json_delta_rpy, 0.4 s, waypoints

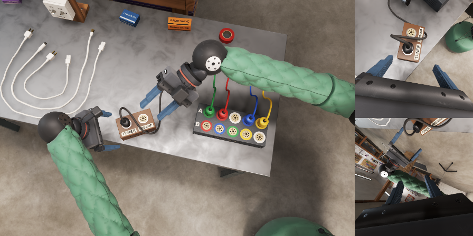R 937 299 270, -4 87 -49, -64 -40 -66, 56. L 1001 439 102, -13 -51 -85, -97 26 0, 106. Camera 716 365 967, 23 -15 -96, -54 -84 1

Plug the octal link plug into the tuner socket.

{"right": {"position": {"x": 0.1, "y": 0.7, "z": -0.2}, "rotation": {"roll": 0.0, "pitch": 0.0, "yaw": 0.1}}, "left": {"position": {"x": -0.6, "y": 15.8, "z": 10.0}, "rotation": {"roll": 3.3, "pitch": -0.9, "yaw": -0.1}}}
